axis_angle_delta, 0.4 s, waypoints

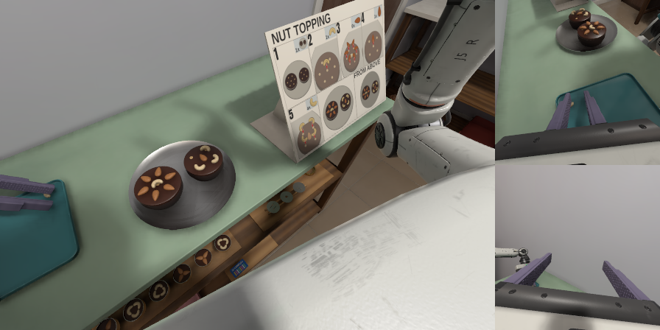R 447 -153 429, 79 61 -7, 61 -79 4, 128. L 536 263 26, -3 -64 -76, -100 4 0, 33. Camera 137 -33 444, 54 -26 -80, -44 -90 0

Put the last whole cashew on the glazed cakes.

right position: 0.0 0.0 0.0; rotation: -0.01 0.06 -1.00 0.1
left position: 0.4 0.0 1.4; rotation: -0.84 0.13 0.53 1.9
